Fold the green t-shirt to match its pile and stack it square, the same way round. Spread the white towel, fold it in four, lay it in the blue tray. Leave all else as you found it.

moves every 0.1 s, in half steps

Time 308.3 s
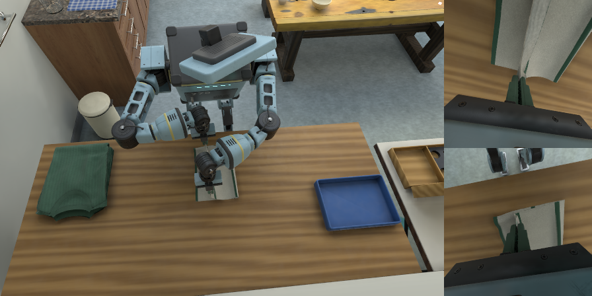C560 R480775417504600500599496513003e404719394 L488773352506599484599496513003e548722407

R531460505500500503500 L530462504503500503500
R533462507500500503500 L531462505503500503500
R533462507500500503500 L534462505503500503500
R534464508 L534462505503500503500
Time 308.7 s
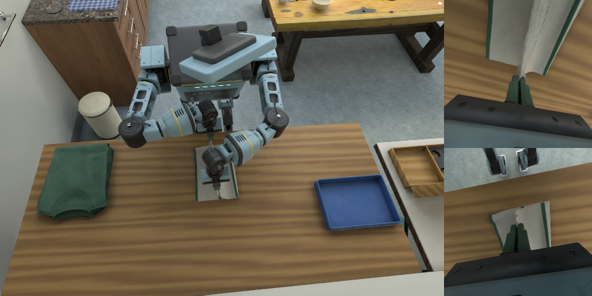C560 R486767418502600500599498513003e413714392 L494766354504599486599498513003e555718407

R535466507500500503500 L535464504504500501500
R538468507 L537468505504500501500
R541470507 L540472505503500503500
R543474508500500503500 L544474507503500503500
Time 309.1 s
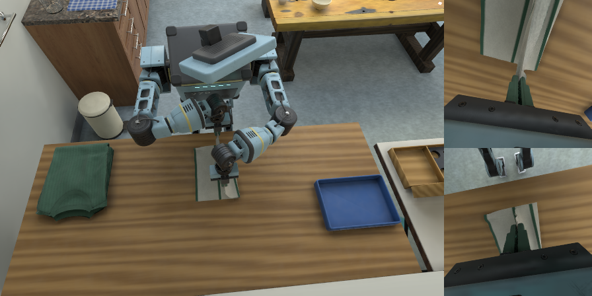C560 R495760419501600500599499513003e424709392 L502758355502599488599499513003e563715408

R545478508e550478504 L547478507e544486509
R548484508e548484505 L548484505
R547488507e542490505 L547488504
R537492505 L537490505
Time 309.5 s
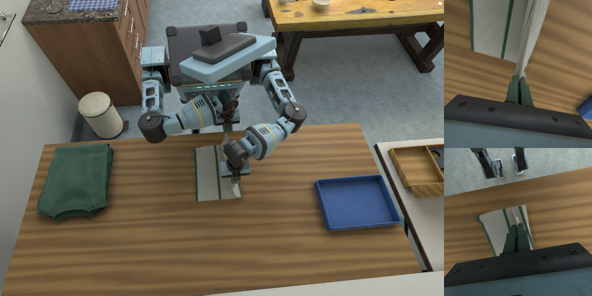C560 R505755421500600500599500513003e435705393 L513753356501599489599500513003e572713410

R504506501500500497500 L504504501
R470518496 L470520496499500499500
R453524493 L453526493499500496500
R455526495501500499500 L453526493
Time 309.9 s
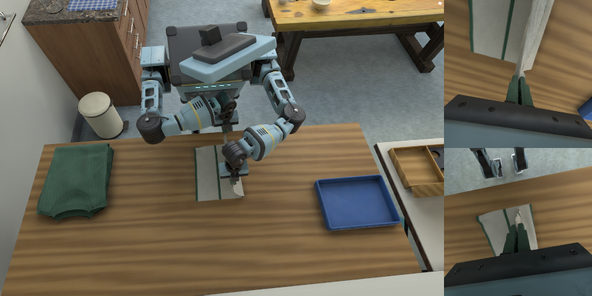C560 R502758420501600500599499513003e430708393 L510756356502599489599499513003e569714409

R459528496501500499500 L459528493499500499500
R460530495 L460532495496500499500
R460534495500500497500 L460534495
R463536495 L463536495497500497500
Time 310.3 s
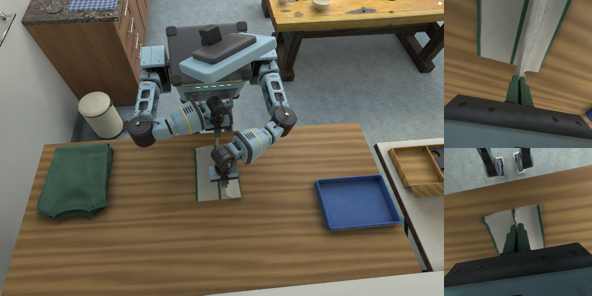C560 R494765419503600500599497513003e420713392 L501763355504599487599498513003e561718407

R466538495 L466538495496500496500
R469540498501500499500 L467538496
R470540496500500497500e462520505 L470540496496500499500
R472542495500500497500e463518506 L472542497496500499500
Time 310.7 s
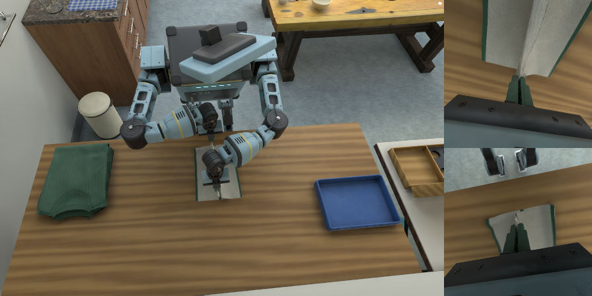C560 R486774418504600500599496513003e411718393 L494772354506599485599496513003e554722407

R473542496500500497500 L475542497496500499500
R476542496500500497500 L476542496496500499500
R477546497 L477546497e475516500
R480546497501500499500 L479544499
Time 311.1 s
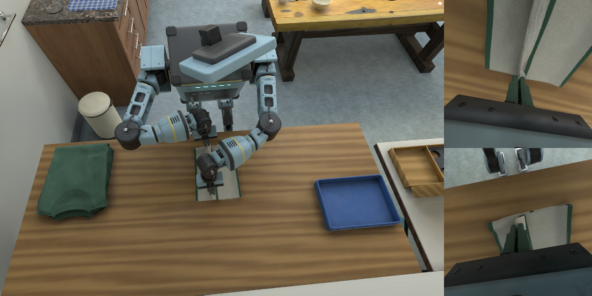C560 R481782418506600501599494513003e404724394 L489780353507598483599495513003e548726407

R486534497 L486532497497502500500
R493520499 L493520499
R497508500499500499500 L499508499
hold
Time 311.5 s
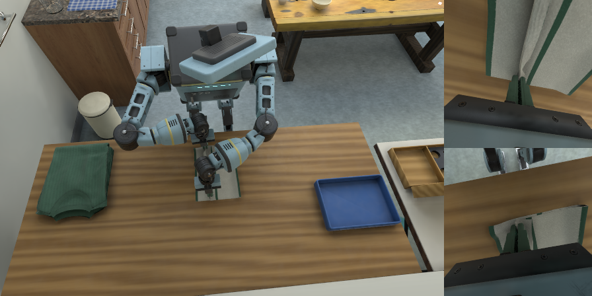C560 R479789417507600501599493513003e401727395 L487786353507598481599495513003e546728407

R500500500
hold
L500500500
R500500500500500500511 L500500500500498500511
hold
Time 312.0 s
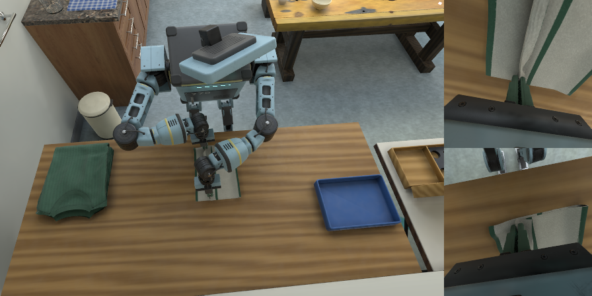C560 R478789417507600501599493513006e401727395 L486786353507598481599495513004e546728407

R501500499500500500527 L500500500500500500526
R501498499500500503500
R501498499500500503528 L500500500500500503518
R503496500500500503500
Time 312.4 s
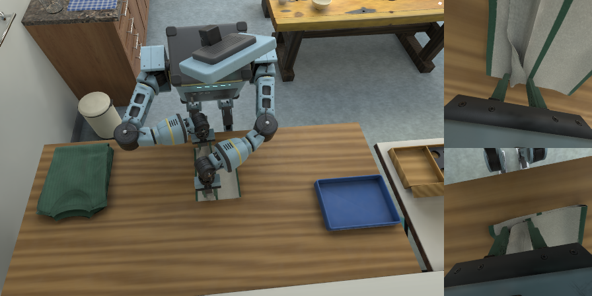C560 R479789417506600501599494514040e402727395 L486786353507598481599496513036e546728407

R501496501500500506531 L501500501500500503516
R501498501500500506500 L501500501500500503500
R503500500499500504500 L503502500499500504500
R503500500499500504500
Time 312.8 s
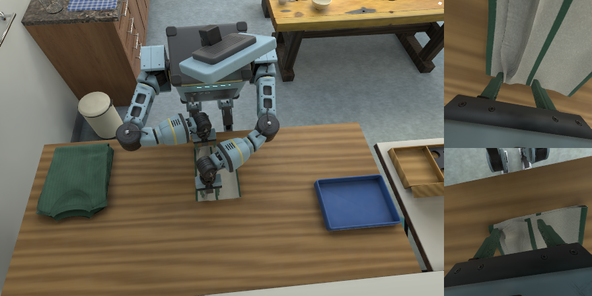C560 R479788417502600500599498513078e405726394 L487786353504598481599499513059e548729407

R503500500499500504500 L500500500500500503500
hold
hold
hold
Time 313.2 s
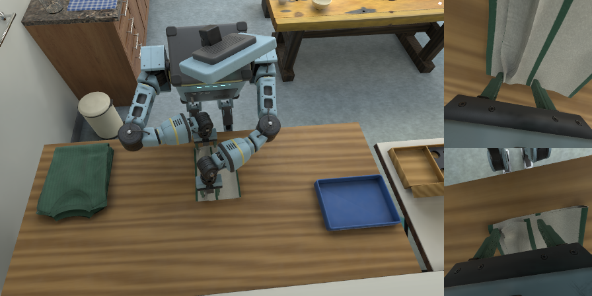C560 R480788417500600500599500513078e407726394 L487786353503598481599500513059e549729407

R493502499 L497502500500500503500
R487504496 L493502499
R480508495501500501500 L486504497497500503500
R474508495500500503497 L479504496497500503500
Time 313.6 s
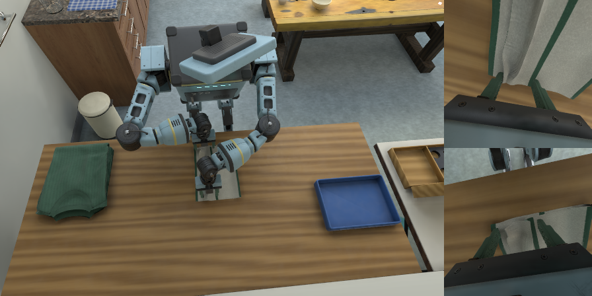C560 R477789417500600500599500513078e404726395 L485787353501598480599502513059e548730408

R472508495 L476504496499500504500
R469506495500500503497 L473502496497500506500
R469504495e470492507 L473502496497500506500
R469502495499500501495 L473500496497500506496
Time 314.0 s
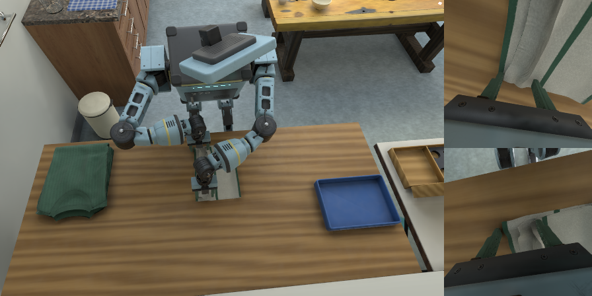C560 R470790415498600500599502513072e397726396 L480788352497598479599506513059e544731408

R469502495499500501500 L472498497497500509500
R470502496500500503496 L472498497499500507497
R470500496 L472500497497500506500
R470500496501500501495 L469500498497500506497
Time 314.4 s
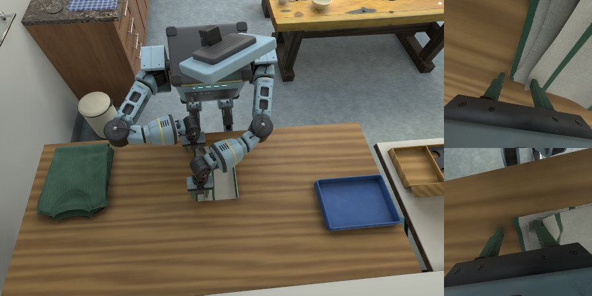C560 R464790414497600500599503513063e391725399 L473787351492597477599511513053e541732408

R470500496 L472500497497500506500
R467500496499500501494 L470500496497500506496e480498503
R467500496 L470500496497500506500e480494503
R472500497500500503495 L472498497497500506500
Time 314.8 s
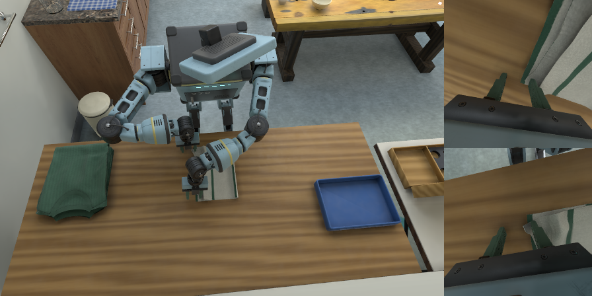C560 R457790414496600499599504514052e383724402 L467787350488596475598515513046e536731409

R477494497 L476492499499500507500
R482486499 L486486500497500506500
R490476499 L494480503
R496470499 L500474506500500500497
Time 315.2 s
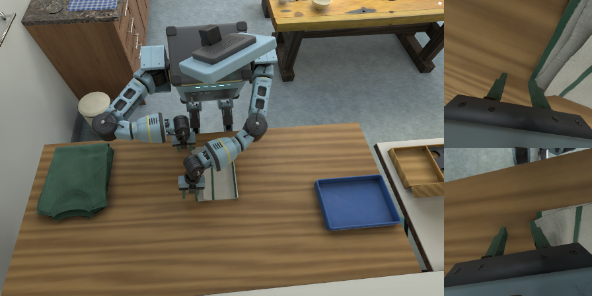C560 R453788413495600500599505513047e380722404 L463785350485595474597519513046e535731409

R499470499 L500472506
R499472501 L500474506
R499470501e500478500 L501474507
R500470500e501474499 L501474507
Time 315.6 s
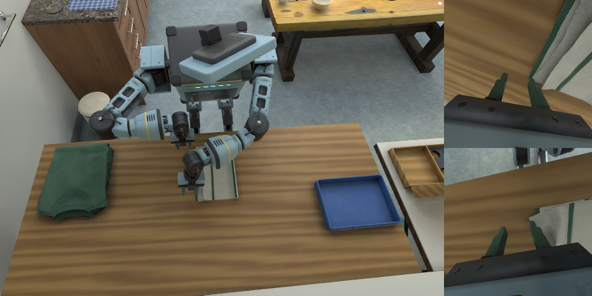C560 R452781413495600500599505513047e379718404 L463779352485595474597519513043e537728408

R500478500 L501480504
R500486500 L500488503
hold
L500498500
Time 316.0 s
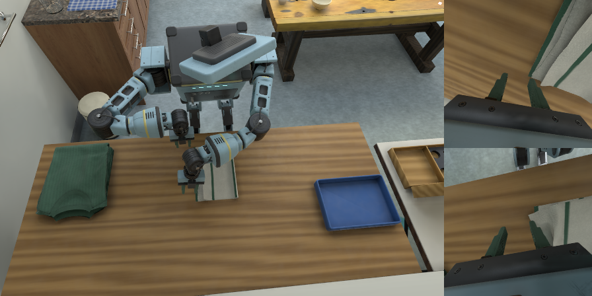C560 R452777413495600500599505513047e379715404 L463775353485595474597519513043e537727408

hold
hold
L513496507503500500500
L528490517506502497500
L548484525508502494500e547486495
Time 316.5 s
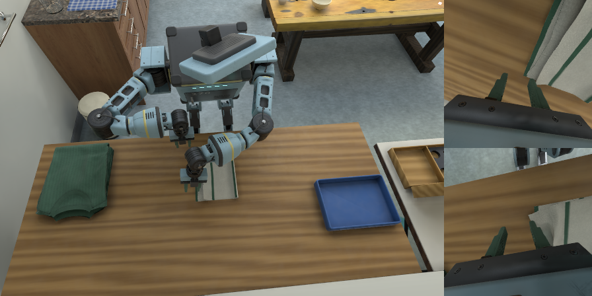C560 R452777413495600500599505513047e379715404 L467774355486596477598517512043e540726407

L563480533510502493500
L570484540511502491500
L570490543513504490500
L570494543513504493500
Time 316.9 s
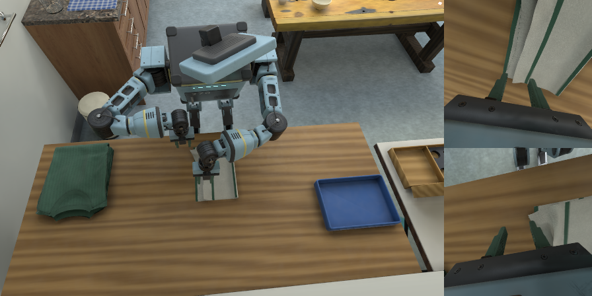C560 R452777413495600500599505513047e379715404 L483771364492598485599510511043e554724407

L568500544513502493500
L570506546511500494500e562500511
L567512546510500493500
L564516549510500493500
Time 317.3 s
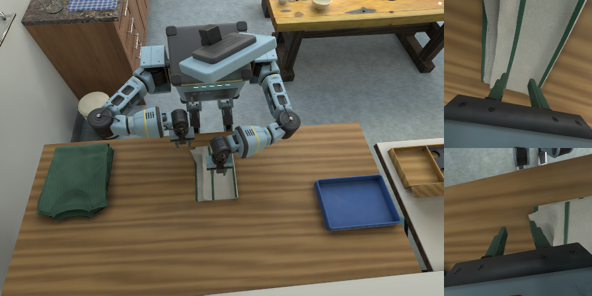C560 R452777413495600500599505513047e379715404 L498772374496600492599505511043e568725409

L561522549510500496500
L560526547510500496500
L556528546510500496500
L540522533507500496500
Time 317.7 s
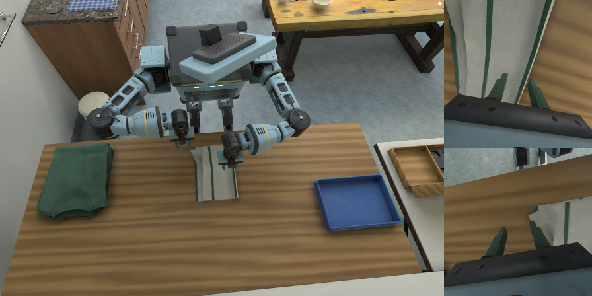C560 R452777413495600500599505513047e379715404 L510778384499600499599501512043e581729414

L524514521
L510508510
hold
L500500500
hold
L500500500
L499506499
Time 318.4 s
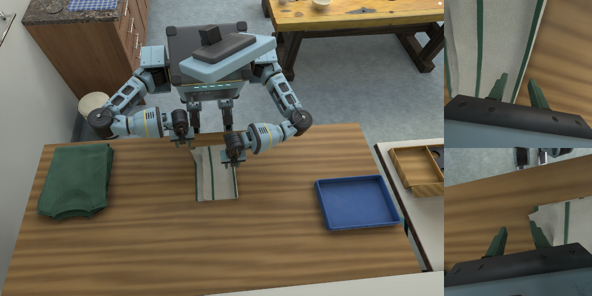C560 R452777413495600500599505513047e379715404 L512779386500600499599500512043e584730416

L499514499
L497522500e496506499
L494528500e496506499
L494530500
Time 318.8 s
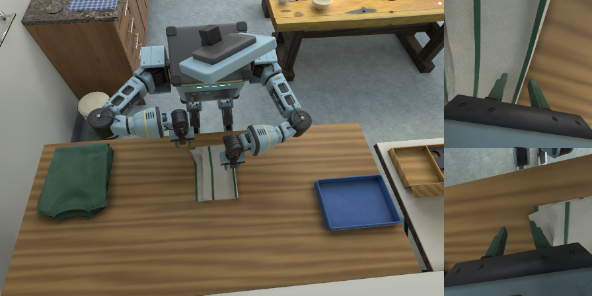C560 R452777413495600500599505513047e379715404 L512784386500600499599500512043e583732416

L497528500
L497522500
L497514500
L499506499
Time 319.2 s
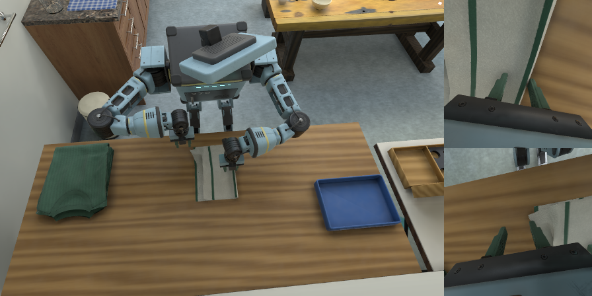C560 R452777413495600500599505513047e379715404 L511789386500600499599500512043e582734416

hold
hold
L504500501
L507500501500500500494
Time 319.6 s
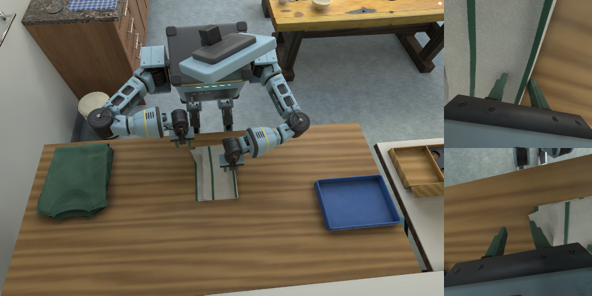C560 R452777413495600500599505513047e379715404 L511789386500600499599500512043e582734416

L507500501
L507500501500500500494
L507500501
L506500500500500500493
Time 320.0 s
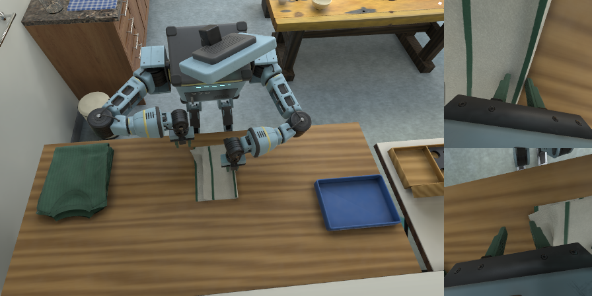C560 R452777413495600500599505513047e379715404 L513789386500600499599500512026e584734417

L506500500
L508500500501500499494
L508500500
L507500501500500500493
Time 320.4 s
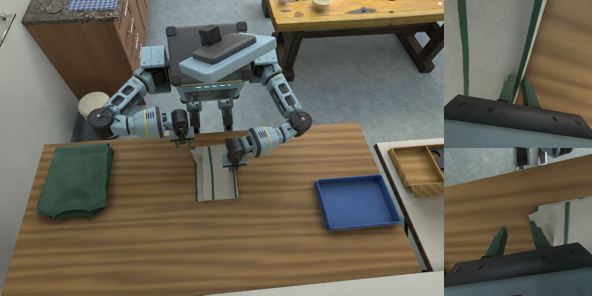C560 R452777413495600500599505513047e379715404 L514789386501600500599499512019e585734417

L507500501
L507500501
L504500501
hold
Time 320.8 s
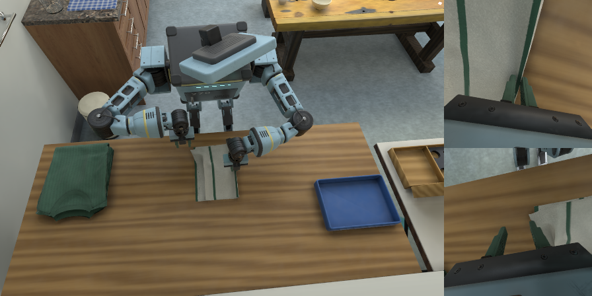C560 R452777413495600500599505513047e379715404 L516789386500600500599500512012e586734418

L500500500500500500494
L500500500500500500494
L500500500500500500495
hold
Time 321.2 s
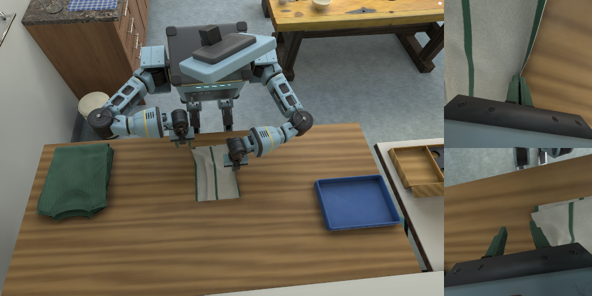C560 R452777413495600500599505513047e379715404 L516789386500600500599500512002e586734418

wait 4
L503500500
L507502501
L510502501
L508502500500500500512
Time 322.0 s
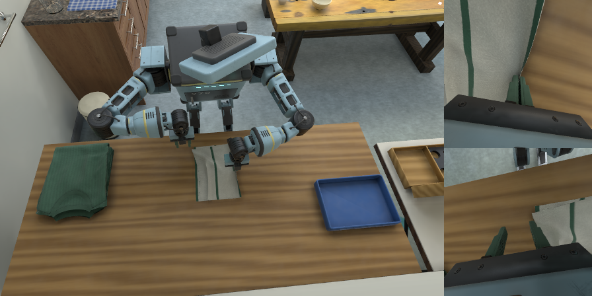C560 R452777413495600500599505513047e379715404 L517789387500600500599500512002e587734418

L506502500
hold
hold
L500498500500500500512
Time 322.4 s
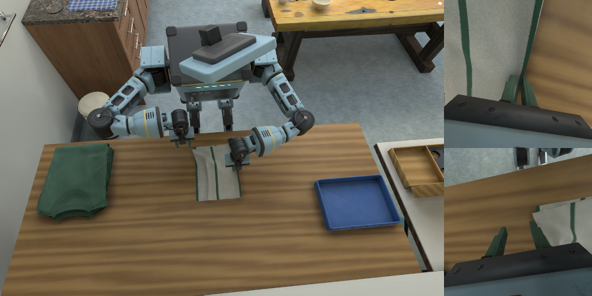C560 R452777413495600500599505513047e379715404 L518789387500600500599500511020e588734419

L500494500
L500490500
hold
hold
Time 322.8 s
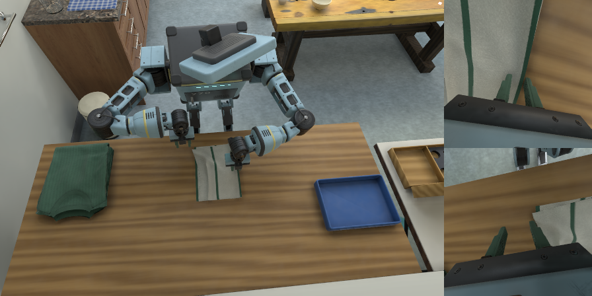C560 R452777413495600500599505513047e379715404 L518788387500600500599500511026e588734419

hold
R503498500500494500500 L500488500500506500500
R506496500500486500500 L499474501500514500505
R510496498501476499500 L499464504500524500500
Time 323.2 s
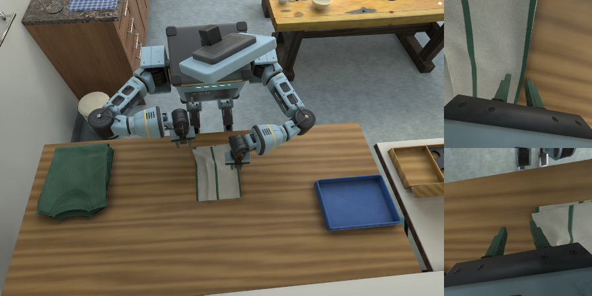C560 R453777413495600499598505518047e379715404 L518785387500600500600500506029e588732418

R513496498501468499500 L499460507500532500504
R514498500501466499500 L499468510501534501500
R513498498501468499500 L499480513501534501500
R513500498501468499500 L499488518499534501500e507486501
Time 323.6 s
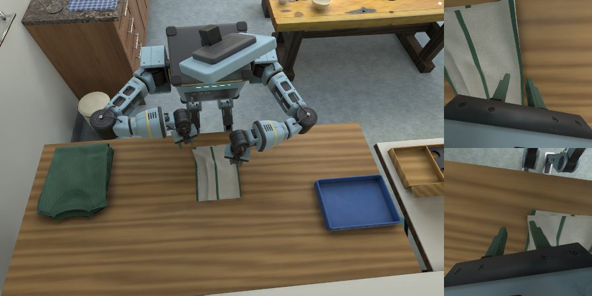C560 R456776413497600500589503545047e382715403 L517778390499600500597501478033e589729418

R511500497500466497497 L496488521499534501500
R510500498500466497500 L496490524499534501500
R510500498501466499500 L496492527500534503504
R511502497501468499500 L496494530501534501500
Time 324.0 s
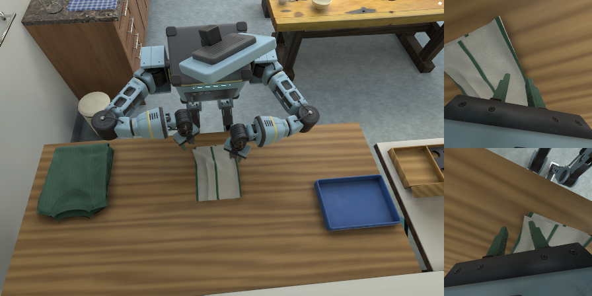C560 R459776412498600500575501567044e383715402 L516776395498600499588502453037e591727419

R511502497501468499500e510494496 L495494531500534500505
R511500500500466500500 L493494530499534501500
R513500498499466499500 L495496528500534503500
R511502497500466497500 L495498528500534503500
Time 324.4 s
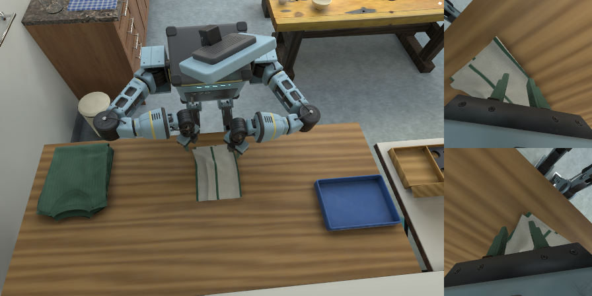C560 R461777412499600499558501582044e385715401 L515775401497600499575502434038e592727419

R511502497501468499500 L493500527499534501500
R511504497501468499500 L495502526500534500500
R513504498500466497500 L495504526500534500503
R513506498499466499500 L493504524500534500500
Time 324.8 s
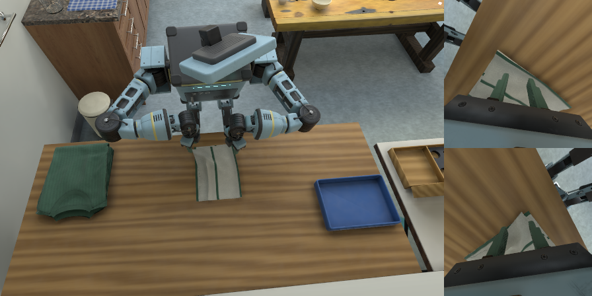C560 R464777411501600500531500595044e387716400 L514775408496600500552502415041e592727420

R513508498499466499500 L492506523499534499500e496496496
R513510496500466497500 L492510523499534499500e496496496
R513510496500466497500 L492510523499534501500
R514510497499466499500 L490512524499534501500
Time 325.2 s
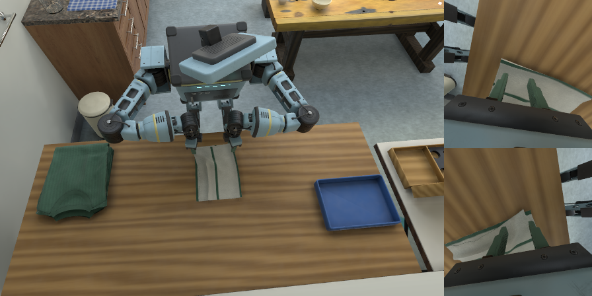C560 R467780411503600500505500600044e389717399 L512777413496600499528500404041e591727419

R513510498499468499497e513498496 L492512523500532500500
R510508498501476499500 L493510518500524500500
R507506499501484499500 L496506510500516500500
R503504500500492500500 L499504504
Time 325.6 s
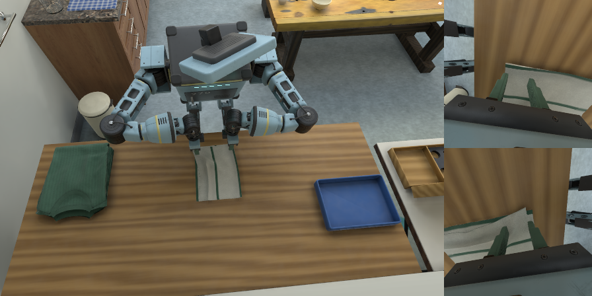C560 R469781410503600501489500599041e391717398 L510779416496600500511500401041e590728419

hold
hold
hold
R500504500 L497504500
R500512500 L494510500
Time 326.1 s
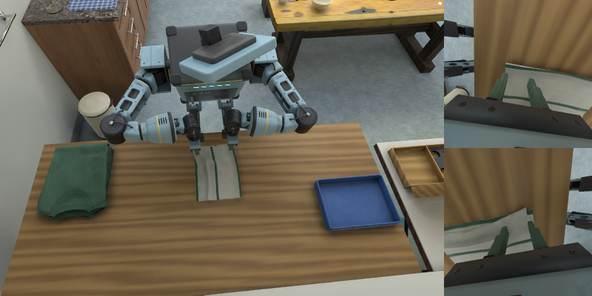C560 R469782410503600501488500599041e391717398 L510780416496600500511500401041e589729419

R501520499 L494518500499500499500
R500524497499500501500 L494524500500500497503
R499526499500500503500 L494528500
R500526500 L496528501
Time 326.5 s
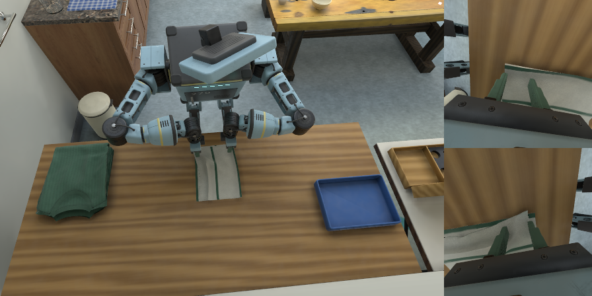C560 R469788410502600501488500599041e392720398 L509785416498600500511500401044e587732418

R500526500 L497528500
R501526499 L500526500
R500520500 L500518500
R500512500 L500512500
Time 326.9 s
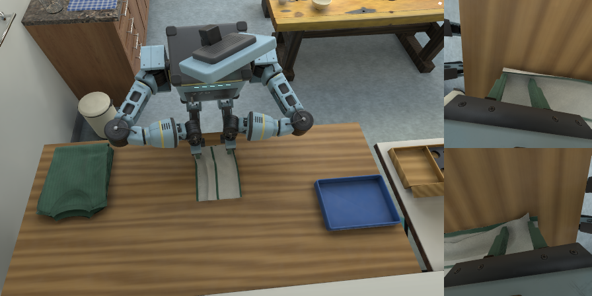C560 R469792410502600501488500599041e393724398 L509790416498600500511500401044e587735419

R500506500 L500506500499500499497
hold
hold
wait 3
L501504499
